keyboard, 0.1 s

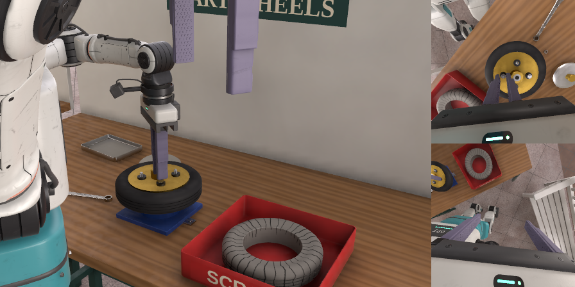R -7 128 522, 0 100 0, 44 0 -90, 128. L -119 487 993, 0 100 0, -38 0 93, 18. Base. Camera 620, 0 39 92, 100 -1 0

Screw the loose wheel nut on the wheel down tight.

L> r1 q13
